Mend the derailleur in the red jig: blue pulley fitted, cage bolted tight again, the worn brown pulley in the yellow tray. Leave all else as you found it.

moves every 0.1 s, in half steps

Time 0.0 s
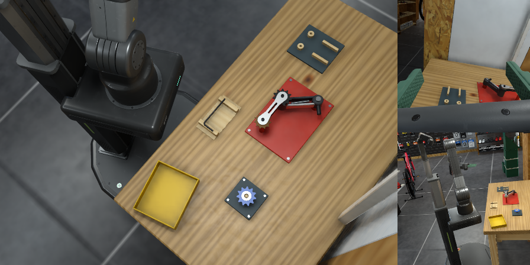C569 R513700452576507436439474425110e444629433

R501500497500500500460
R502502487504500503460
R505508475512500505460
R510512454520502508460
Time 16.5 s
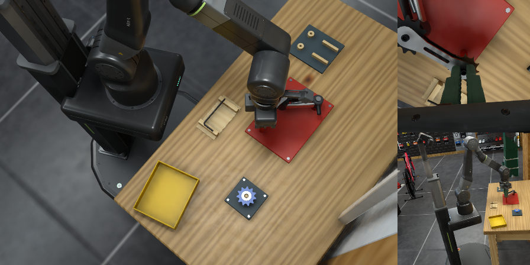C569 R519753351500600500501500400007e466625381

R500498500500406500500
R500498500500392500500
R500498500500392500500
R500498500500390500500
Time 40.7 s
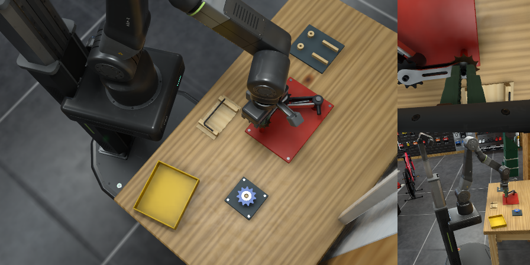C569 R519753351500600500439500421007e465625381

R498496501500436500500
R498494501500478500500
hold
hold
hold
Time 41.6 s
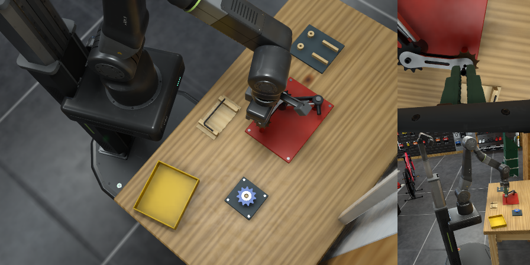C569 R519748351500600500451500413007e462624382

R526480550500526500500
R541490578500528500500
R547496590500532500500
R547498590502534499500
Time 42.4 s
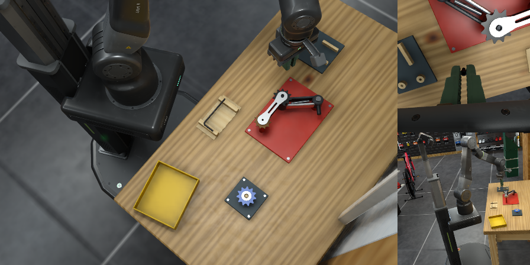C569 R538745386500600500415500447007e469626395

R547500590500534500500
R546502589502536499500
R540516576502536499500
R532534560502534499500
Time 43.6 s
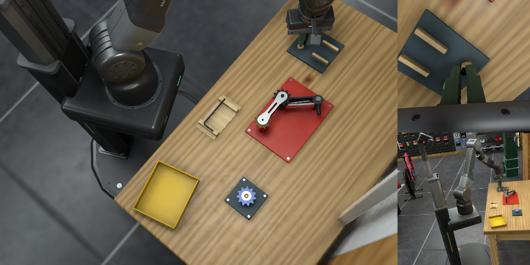C569 R551764410500600500400500495007e488637408

hold
hold
R494510505
R489520510
R491520509
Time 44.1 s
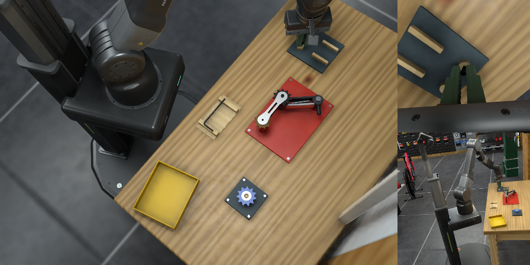C569 R550767411499600500400500495007e489638409

R496516502
R499514498
R499512498
R497506499
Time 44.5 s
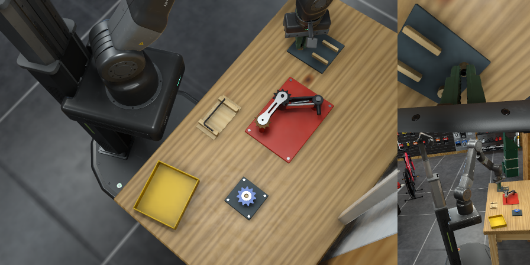C569 R550770412500600500400500495007e491639410

hold
hold
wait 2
R497498499499500498510
R497500499499500498507
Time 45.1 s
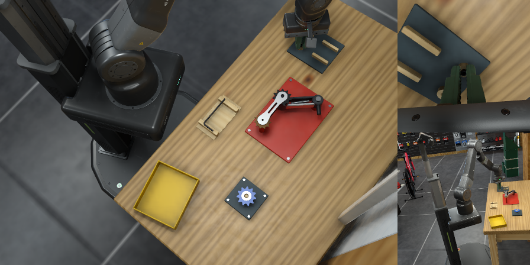C569 R550770412500600500400500495007e491639410

R497500499500500500500
hold
R499498498
hold
hold
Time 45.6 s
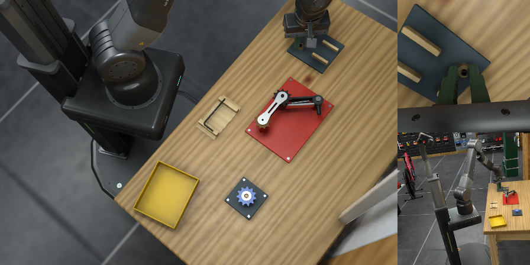C569 R550770412500600500400500495014e491639410

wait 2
R497478499498504501500
R497456499494506505500
R497436499488512511500
R496422497481520515516
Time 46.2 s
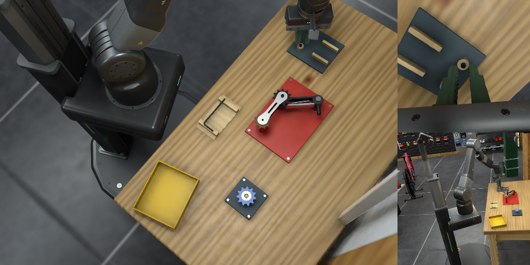C569 R550762412495600495400495500014e488637410

R492420489476522515500
R485430476474522516500
R477450456474524516500
R470470439473524514500
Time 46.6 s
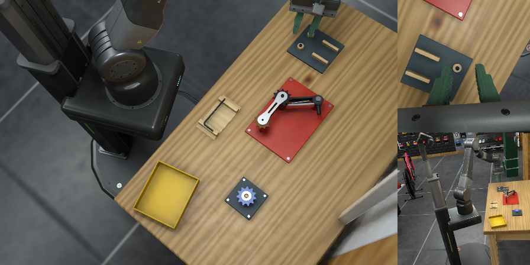C569 R547747407482596479403486519030e484635409

R465486424471522513500
R459494418471522513500
R457498414471520513500
R459498413470520511500
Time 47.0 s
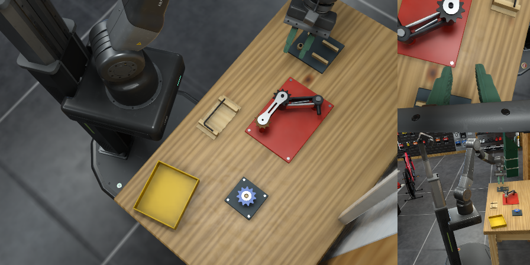C569 R539745389468587463409483538030e486636406

R460498415469520510500
R458496416468518508500
R458496416466518509500
R460498415467516506500
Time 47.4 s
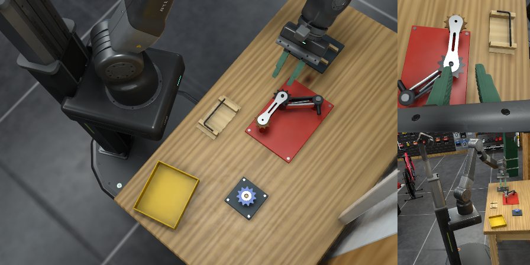C569 R530744371456574449417489555030e490637402

R463502420469514505500
R466504430471512504500
R478512457478510505500
R490518485486506503500
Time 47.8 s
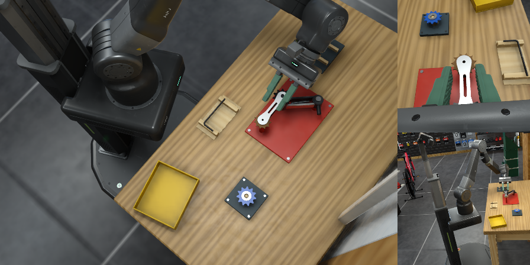C569 R524746356448561440423498564030e495641398

R497512499491502500500
hold
R497500499500500500500
hold
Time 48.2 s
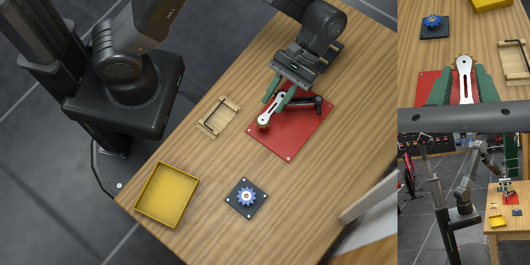C569 R524748356447558438424500565030e497642399

hold
hold
R498510501
R499522503
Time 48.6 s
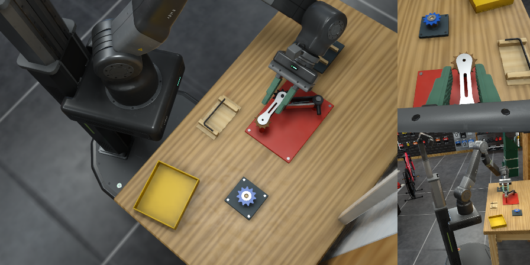C569 R524750356447559438424500565030e498643399

R499524503
R498520501
R497512499
hold
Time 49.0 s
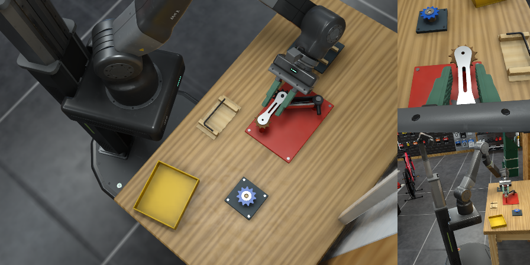C569 R524753357447558438424500565030e501645399

hold
R498498501500500500494
hold
hold
hold
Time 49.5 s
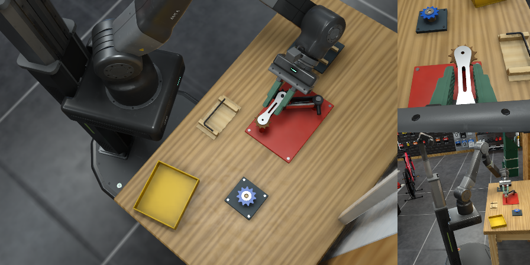C569 R524753357447558438424500565024e501645400

R497498499500500500494
hold
R497500499500500500494
hold
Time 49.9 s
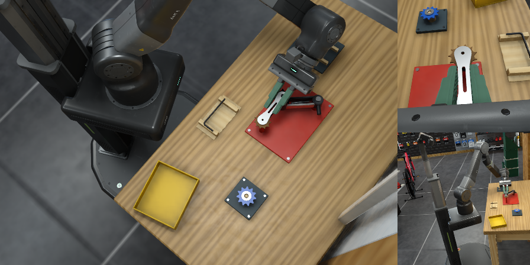C569 R524753357447558438424500565016e501645400

R497500499502500499494
hold
hold
hold
R501498497500492500500
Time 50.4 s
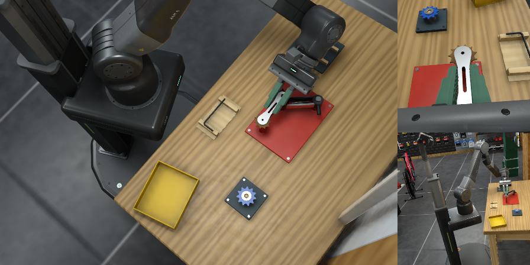C569 R524753357448559438424500564015e501645399

R503498494498482501500
R507498492498474501500
R510500493500468500500
R511500492500464500500
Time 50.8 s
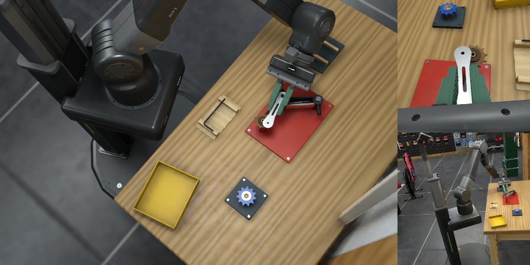C569 R526753355462558428412500547015e499644401

R512498494500464500500
R512498494502464499500
R512498494502464499500
R513498495500464500500
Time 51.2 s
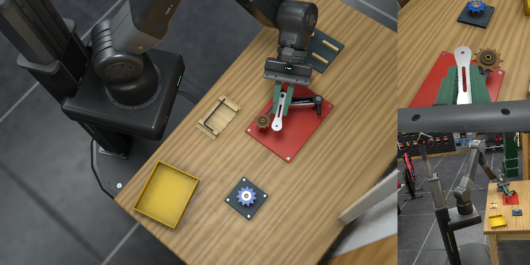C569 R529753354482558421402500521015e495641402

R513498495500464500500
R512498498499464498500
R512498498499464498500
R513500500502464499500
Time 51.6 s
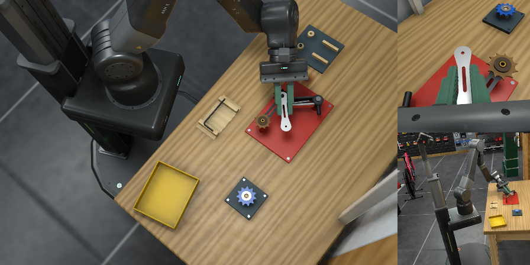C569 R533753354505558419400500494015e491638401

R513500500502466499500
R510500502503472501500
R505500502505480502512
R502500499503490501500
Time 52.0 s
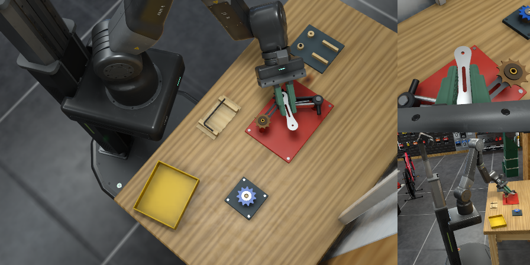C569 R535753354520560422403500475015e488636398

hold
hold
hold
hold
R498484501500502500500
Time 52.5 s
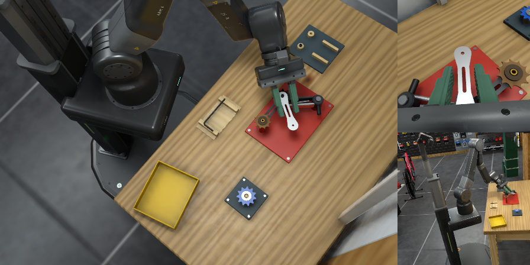C569 R535753354519560422403499475027e488635397

R495470498500506500531
R472472490500514500500
R448482482500520500500
R433492479499522498500
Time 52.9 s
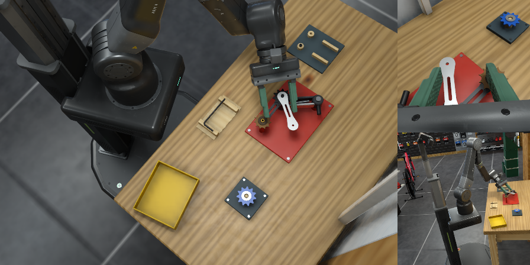C569 R528748351511560421401500486058e482632397

R433498479497522499500
R451504485498516501500
R473508492498510501500
R488506495
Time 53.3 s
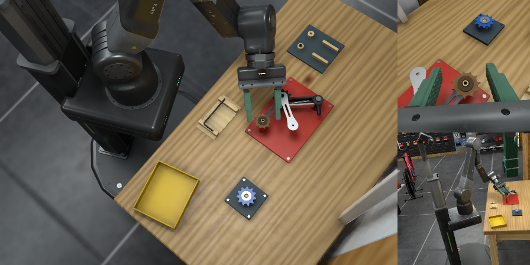C569 R519749348502559419400500497058e481632397

R496502497500502500500
hold
hold
R499512503
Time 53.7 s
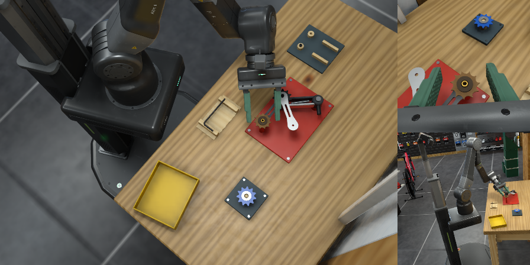C569 R519750348502559419400500497058e482632397

R499526503
R501528502
R500522500
R497512499
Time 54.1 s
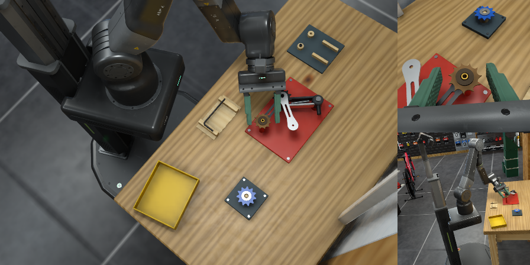C569 R519755349502559419400500497058e488635397

hold
hold
R498500501500500500494
hold
hold
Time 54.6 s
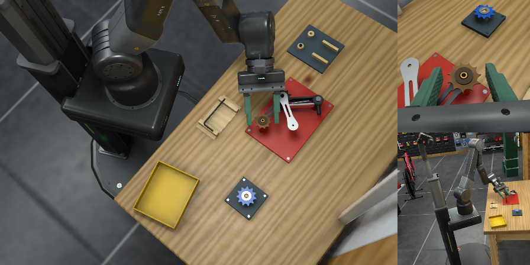C569 R519756349502559419400500497052e488636398

R499498498500500500494
hold
R497498499500500500494
hold
